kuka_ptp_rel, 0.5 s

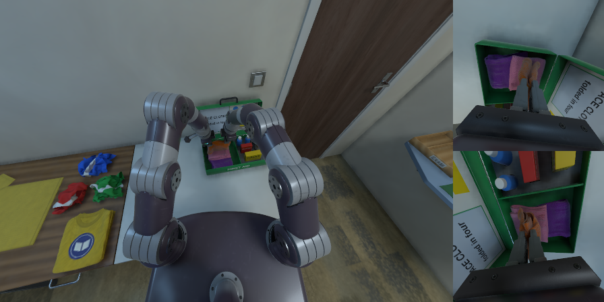R joints -18 42 27 64 10 33 -92, 572 1 166, 20 16 -97, -95 -20 -23, 10. L joints -10 48 -3 101 6 17 -75, 548 98 170, 27 -8 -96, 95 20 25, 10. Torso joints 736. Base. Head 0 54. Camera 16 0 842, 58 0 -81, 0 -100 0

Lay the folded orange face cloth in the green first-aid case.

R: PTP_REL {A1 -0.21, A2 -1.64, A3 1.55, A4 2.55, A5 0.30, A6 -0.92, A7 -0.13}
R: GRIP(8.2)
L: PTP_REL {A1 -0.65, A2 -0.84, A3 1.14, A4 2.23, A5 0.84, A6 -1.26, A7 -0.06}
L: GRIP(8.4)
